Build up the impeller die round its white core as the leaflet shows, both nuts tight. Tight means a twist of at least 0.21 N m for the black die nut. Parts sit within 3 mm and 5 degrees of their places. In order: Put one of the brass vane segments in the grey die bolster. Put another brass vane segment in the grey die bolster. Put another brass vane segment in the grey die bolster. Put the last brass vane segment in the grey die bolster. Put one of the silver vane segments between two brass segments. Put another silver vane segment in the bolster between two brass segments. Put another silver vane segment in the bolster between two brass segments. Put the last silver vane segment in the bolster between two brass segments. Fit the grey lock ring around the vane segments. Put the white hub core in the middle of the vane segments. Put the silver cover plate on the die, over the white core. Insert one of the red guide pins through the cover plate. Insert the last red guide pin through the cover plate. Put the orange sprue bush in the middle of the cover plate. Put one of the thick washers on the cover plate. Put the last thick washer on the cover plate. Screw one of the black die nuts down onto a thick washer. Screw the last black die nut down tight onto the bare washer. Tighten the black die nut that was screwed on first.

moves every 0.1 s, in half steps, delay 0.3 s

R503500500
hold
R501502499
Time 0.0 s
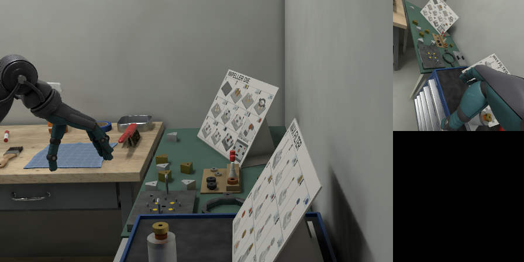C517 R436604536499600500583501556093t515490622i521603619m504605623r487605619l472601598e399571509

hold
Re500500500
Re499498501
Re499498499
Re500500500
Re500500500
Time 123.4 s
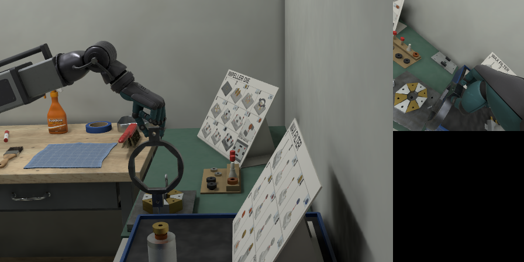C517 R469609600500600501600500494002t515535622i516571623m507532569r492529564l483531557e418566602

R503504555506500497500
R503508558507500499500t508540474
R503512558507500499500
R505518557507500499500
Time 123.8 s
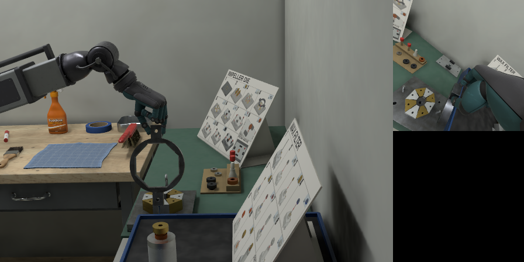C517 R470611610500600505600500494002t514535622i516571623m507532569r492529564l483531557e418568608

R503522555507500499500
R502526554507500499500
R502530551507500499500
R502534548507498499500
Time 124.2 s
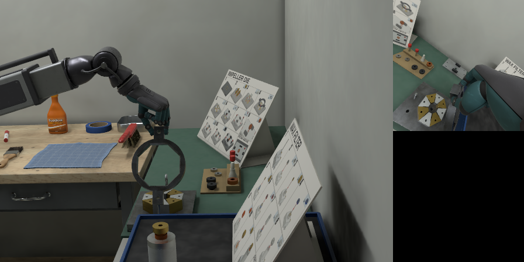C517 R471616623500600509600500494002t514535622i515571623m507532569r492529564l483531557e419573617

R504536544507498499500
R504542541507500499500
R502544537509500497500
R501548533507500499500
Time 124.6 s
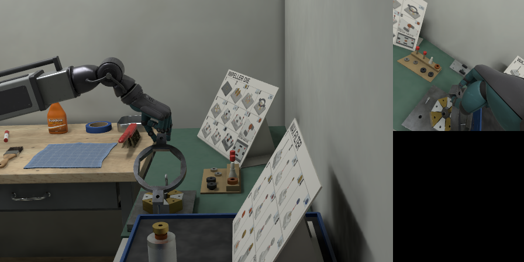C517 R471625633500599514600500494002t514535622i515571623m507532569r492529564l483531557e419580623

R502550528507500499500
R503552523507500499500
R501554518507500499500
R500548514506498500500
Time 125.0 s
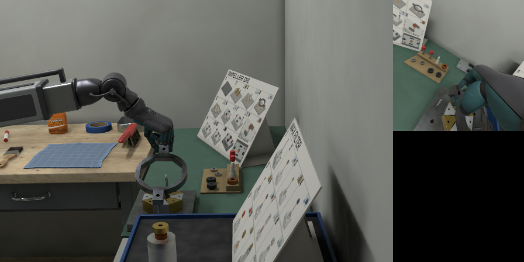C517 R472636640501598519600500494001t515536621i515571623m507532569r492529564l483531557e419590627

R501540510506498500500
R500520506
R500504503
Rt508540473
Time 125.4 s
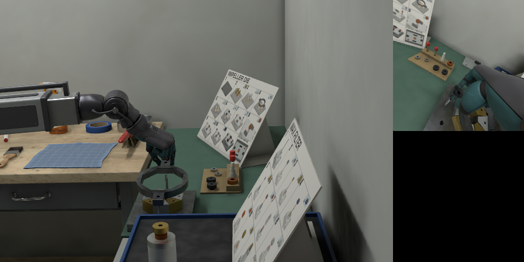C517 R472646643501597523600500494001t515536621i515572623m507532569r492529564l483531557e419598628

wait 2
R499496501500498500500
R496496501500496500500
R497500500
R500506500
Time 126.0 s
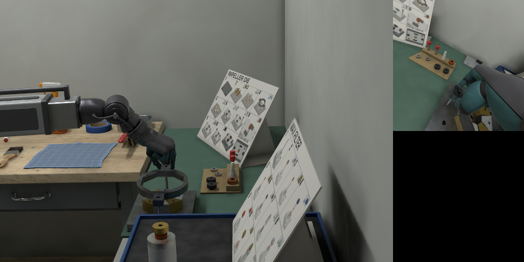C517 R472648643501597524600500495001t515536621i515572623m507532570r492529564l483531557e419601627

R501508501
R501508501
R500508500
R500508500
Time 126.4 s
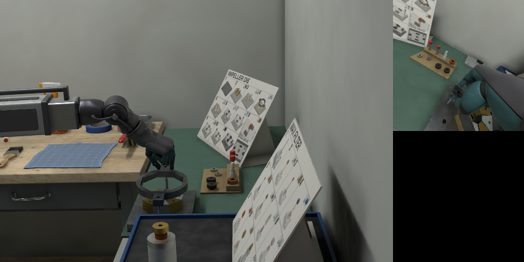C517 R471649643501597524600500496001t516536621i515572623m507532570r492529564l483531557e418601627

R501506499
R501506501
R500506500
R500508500
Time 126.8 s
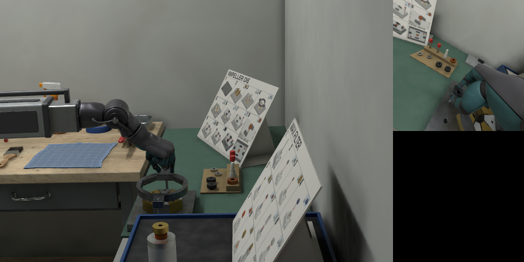C517 R471652643501597524600500496001t516536621i515572623m507532570r492529564l483531557e418603627

R500508500
R500510500
R501510501
R503510500
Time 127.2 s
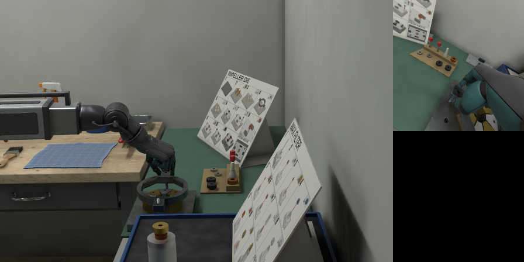C517 R471654643501597524600500496001t516537621i515573623m507532570r492529564l483531557e418606627

R501510499
R500510500
R500510500
R500510500
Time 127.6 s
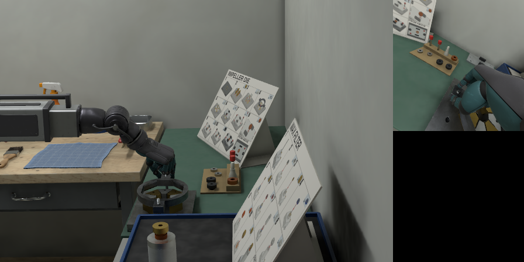C517 R471657643501597524600500496001t516537621i515573623m507532570r492529564l483531557e418608627

R501510499
R503510500
R503508500
R503510500
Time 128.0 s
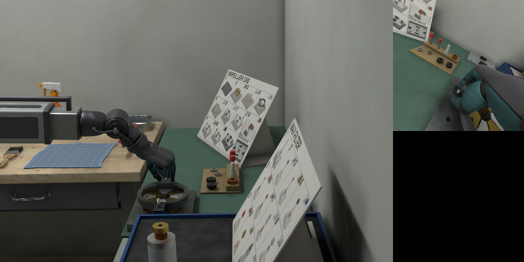C517 R471659643501597524600500496001t516537621i515573623m507532570r492529564l483531557e418610627

R501510499
R501510499
R503510500
R503510500
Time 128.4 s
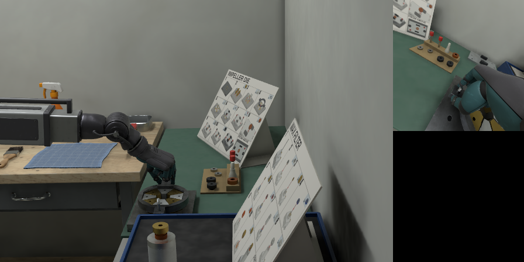C517 R471662643501597524600500496001t516537621i516573623m507532570r492529564l483531557e418612627

R501510499
R500508500
R500506500
R500506500
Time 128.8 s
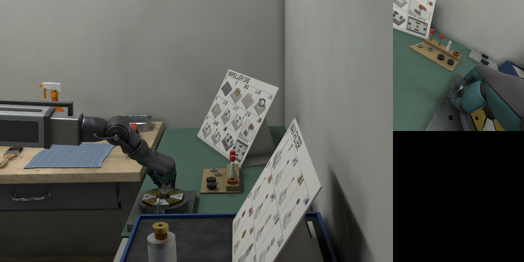C517 R471664643501597524600500496001t516537621i516573623m507532570r492529564l483531557e418614627

hold
hold
R500498500500500500500
Rt505539474
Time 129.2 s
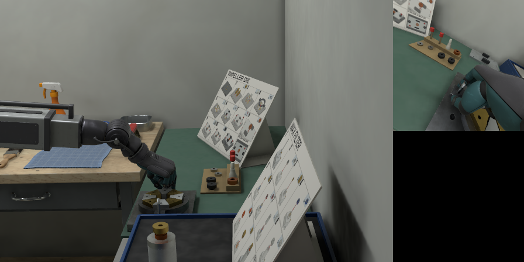C517 R471666643501597524600500496001t516537621i515573623m507532570r492529564l483531557e418615627

hold
hold
hold
hold
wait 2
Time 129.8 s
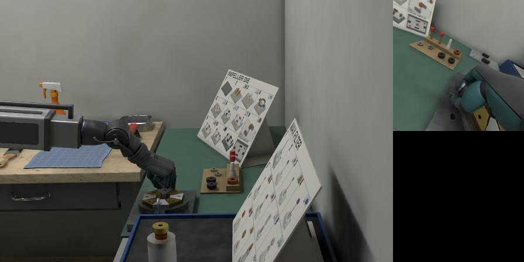C517 R471666643502597524600499496001t516537621i516573623m507532570r492529564l483531557e418615627

Rt505538475i505461486
R500500500t502520491i502480496
Rt500499500i499500500r500500499
R501500501i499500500r500500499
Rt500499500i500499500r499500500
Ri501500500r499500500
Rt500499500i500501500r500500499
Rt500495500i500505500m500500502r500500501l500500501
Rt500486500i500510500m500501508r500501507l500500506
Rt500481500i500511499m500501511r499501506l500500505
Rm500502511l500501508
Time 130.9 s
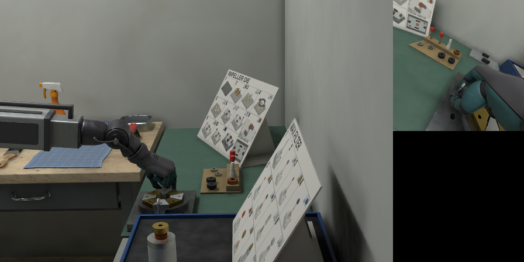C517 R471666643501597524600500496006t516534621i516576623m507532570r492529564l483531557e418615627

Rt499492500i499502499m499503508r500501503l500500504
Ri500499500m499503506r500501503l500500503
Ri500498500r500501503l500501502
Ri500498500r499501503l500501502
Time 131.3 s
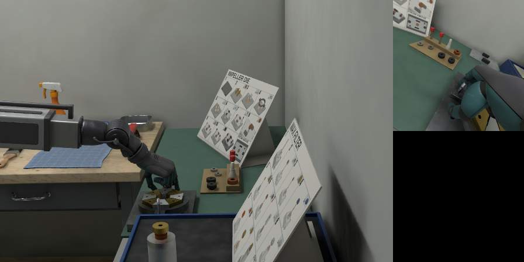C517 R471666644501597524600500496029t516517621i515587623m507534580r492530571l482531563e418615627

R503490500i500497500r499501503l500501502
R503472500l500501502
R501462499i500497500r500500502l500501502
R500458500499498501500
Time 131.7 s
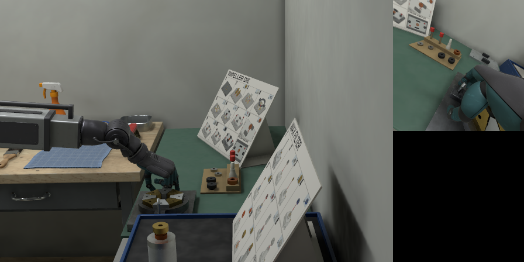C517 R471666644501597524600500496032t515514622i515586622m506536586r492531575l482532566e418615627

R501470501l500500502
Rl500500502
hold
hold
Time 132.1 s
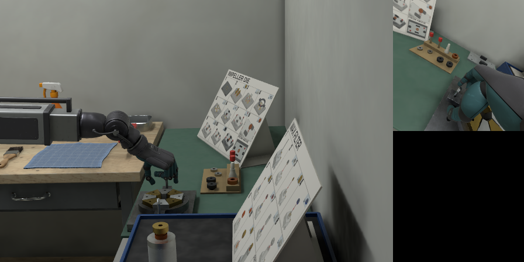C517 R471659643501597524600500497031t515514622i515582622m506536586r491531578l482533568e418609627

Ri500499501
Rt500499501i500501501m500500502
Rt500494502i502507500m500506511
Rt500485501i505514498m499523528
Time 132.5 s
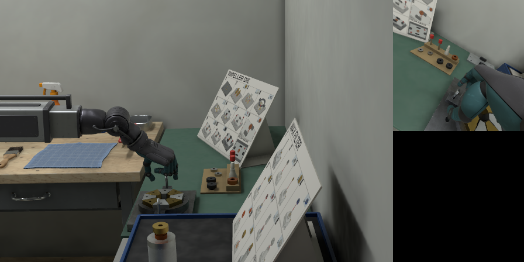C517 R471657643501597524600500497030t515514622i515582622m506536586r491531578l482532570e419608627

Rt500480500i506518497m499554534
Rt500483499i506514497m501554524
Rm502541508
Ri502503499m501521499
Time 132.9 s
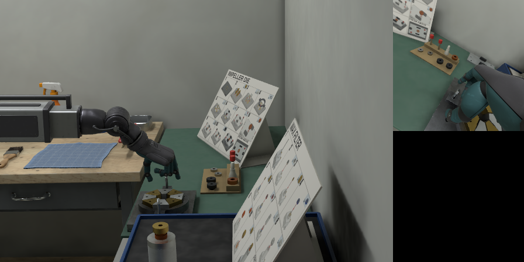C517 R471657643501597524600500497064t514500623i520596621m505561616r491531578l482532570e419608627

hold
Ri500499500m500503499
R504486501t501504500i500496501m500497500
R507464504t501508500i500494502m500493500
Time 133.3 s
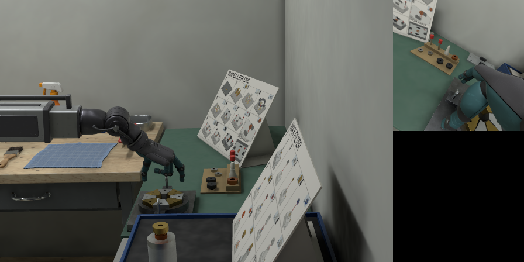C517 R471657643501597524600500497093t514490622i524603619m506603623r491531578l482532570e419608627

R527452516497498500500t500510500i500492503m500490500
R555450530494496500500t500510500m500489500
R577460542492494500500t500510500i500493502m500489500
R587476549489492500500t500511500i500492501m500489500
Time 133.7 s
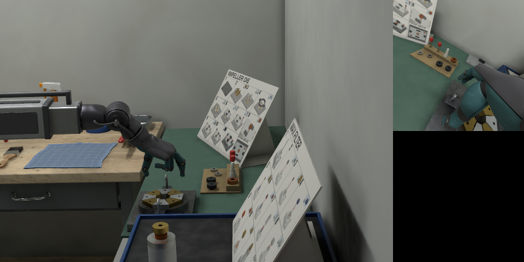C517 R473651645500597523600500498085t515497622i524597621m506598623r491531578l482532570e421602628

R591490554487492498500t500509500i500490501m500490500
R593500552487494498500t500507500i500489501m500490500
R593506552487494498500t500506500i500489500m500489500
R593514552489492497500t500505500i500491500m500489500
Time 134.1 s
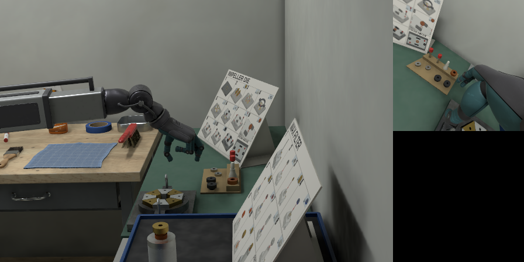C517 R489645653499599516600501502063t515509622i524588623m506585623r491531578l482532570e435597636

R590520549490492498500t500506500m500495500
R584526546490494498500t500507500i500494500m500496500
R570526541492496497500t500508500i500494500
R551520529493496496500t500497499
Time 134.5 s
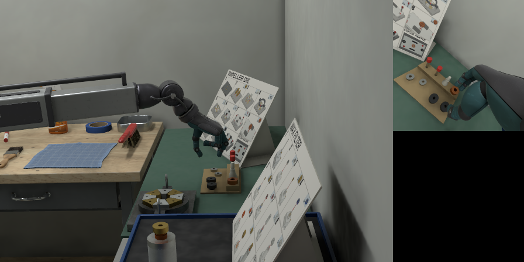C517 R511647665499600506600501509041t515517623i524575623m506571623r491531578l482532570e461597651

R529512516t500508497i499493499m500494498r500499497l501500499
R511506506t500504500i500500499m501500500r500500499l500500501
R501502501500500500500i500501500m500501500l500500501
hold
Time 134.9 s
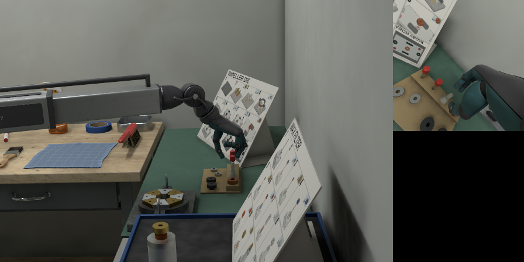C517 R523651672500600500599500511031t515522622i523568623m506568623r491531578l482532570e472601659

Rm500501500
R499510499
R497524497
R499532499
R500532500
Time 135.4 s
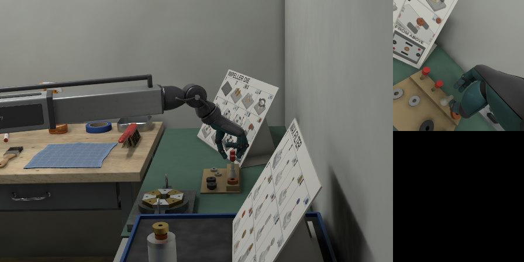C517 R523652672500600500599500511028t515526622i523569623m506569623r491531578l482532570e472602659

R500522500
R500510500
hold
hold
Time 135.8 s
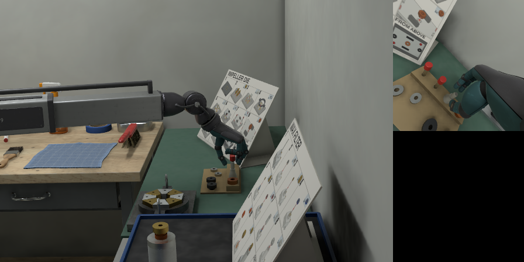C517 R523658672500600500599500511028t515526622i523569623m506569623r491531578l482532570e472607658

Rt500503500i500497500m500498500
Rt500506500i500494500m500495500
Rt500506499i500494499
Rt500506499i500494499m500495500
Rt500505500i500496499m500495500
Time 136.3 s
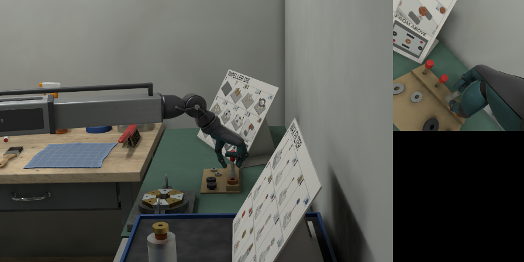C517 R523659671500600500599500511025t515528622i523567623m506568623r491531578l482532570e472608659

Ri500498500m500495500
Rt500503500m500495500
Rt499504500m500495500
Rt499505500i500497500m500495500
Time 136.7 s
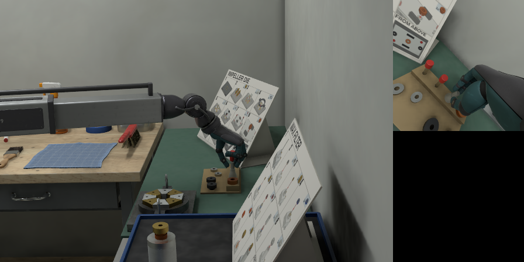C517 R523659671500600500599500511011t515535622i523560622m506561623r491531578l482532570e472607659

Rt499500500i500496499m500500499
Rt500499499i500496499m500500499
Rt500504499i500501500m500497499
Rt501511497i500499500m499494499r500499498l501500500
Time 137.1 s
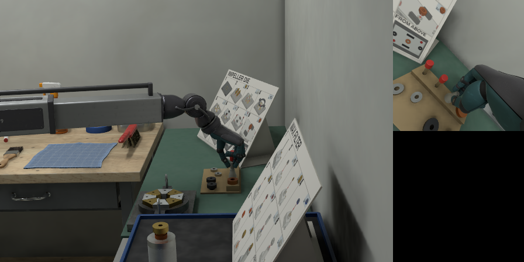C517 R523659671500600500599500511006t515537623i524559622m507557624r491531578l482532570e472607658

Rt502514495i499497499m499493498r500499496l502499496
R500496500t501512496i499494499
R500480500m500493497r500499496l502499496
R497464497i499493498r500499496l501499496
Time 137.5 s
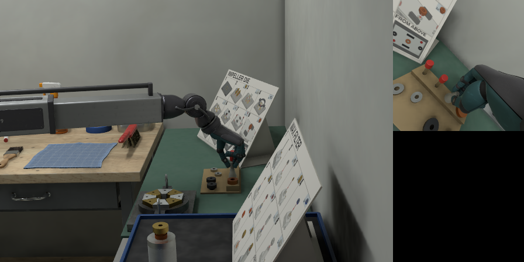C517 R523659671500600500599500511004t515539622i524559622m506557623r491531577l482532569e472607659

R485458484r500499496l501499496
R469458468i498495498r500499496l501500496
R451462453r500499496l501500497
R437466438r500499496l500500497
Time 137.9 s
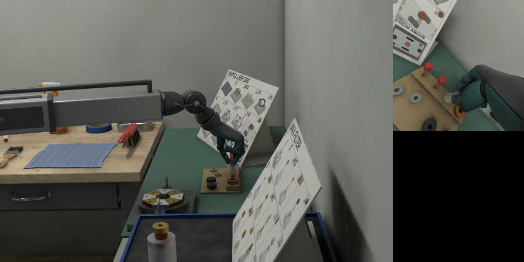C517 R522654671500600500599500511003t516539622i524557622m506556623r491530573l483530563e470602657

R430472431t500512495i499494498r500499496
R429480430t500513494i499493498r500500496l500501498
R429488427t500514494i499492498m499492496r500500496
R427494428499500501500
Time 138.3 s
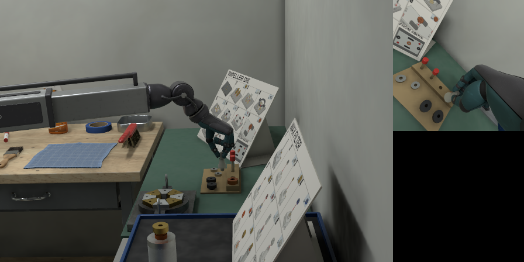C517 R510646660500600501599500511003t516539622i523558622m506556623r492528569l483530559e457596646

R427498428r500500497
R427498428
R427500428
R429504430
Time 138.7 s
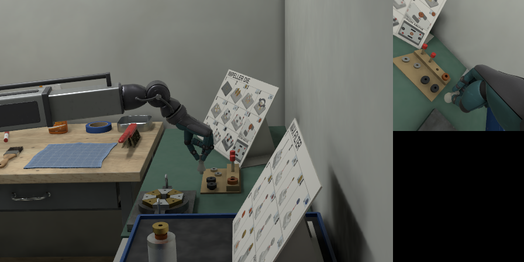C517 R494643644501600500599499512002t515540622i524558622m505555623r492528565l483531557e441594632

R433514431499500501500
R441524440
R462532461
R483532483
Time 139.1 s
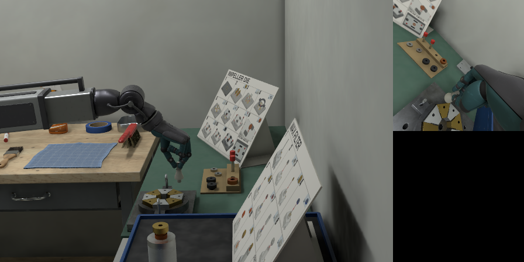C517 R478644628501600500599499512002t515540622i524558622m505555623r492528565l483531556e425595619

R496520496
R500506500
hold
hold
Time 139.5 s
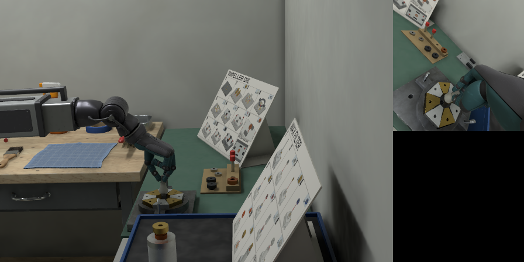C517 R471650621500600500599500512002t515540622i524558622m505555623r492528565l483531556e419600615

R500510500500500497500i498491497m500494497
R499520501500500494500
R499524501502500493500
R499522501
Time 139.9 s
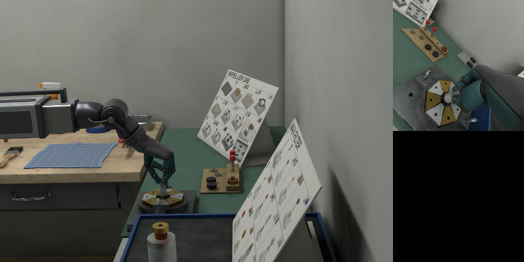C517 R471651621501600500599499512001t515540622i524557622m505555623r492528565l483531556e419601615

R499512501500500497500
hold
hold
hold
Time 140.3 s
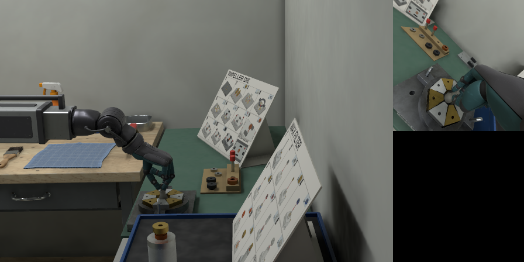C517 R470655621505600501599495512001t515540622i524557622m505555622r492528565l483531556e417605615

R501502501
R501506501
R501510501
R501510501
R501510501
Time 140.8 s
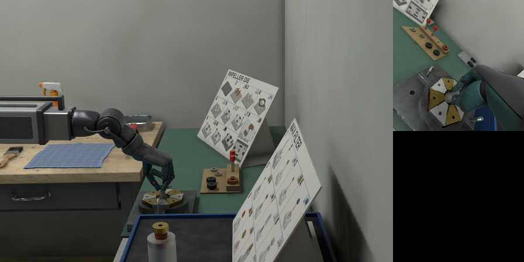C517 R470656621505600501599495512001t515540622i524557622m505555622r492528565l483531556e416606615

R503508500
R503508500
R500510500
R500510500
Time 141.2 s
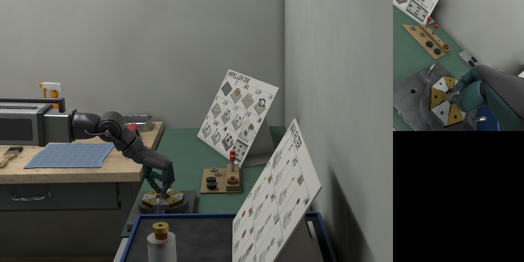C517 R471658621505600501599495512001t515540622i524557622m505555622r492528565l483531556e417607615

R501510501501500501500
R501508501
Ri497490497m501495498
R501500501
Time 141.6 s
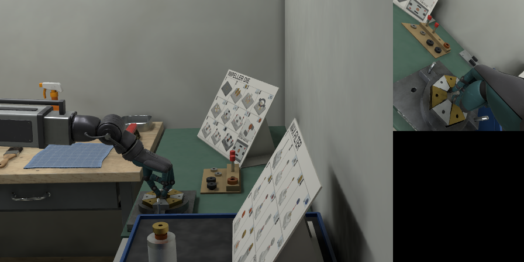C517 R470660621505600501599495512001t515540622i524557622m505555622r492528565l483531556e417609615

hold
hold
hold
hold
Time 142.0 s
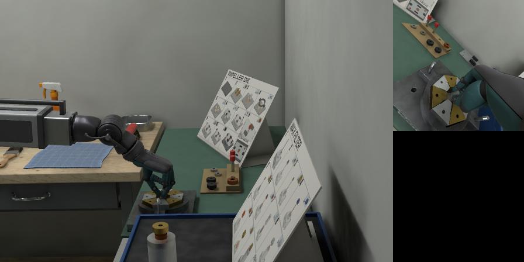C517 R470660621504600501599495512002t515539622i523557622m506555623r492528565l483531556e417609614

hold
Rt501507498i499495499m500497499r500500499
Rt500501500i500499500m500499500r500500499l501500500
Rt500499500i500501500m500501500r499500500l500500499
Rr499500500l500500501
Rt500500499i499501500m500502500r500500499l500500501
Rt500499499m500502500r501500500
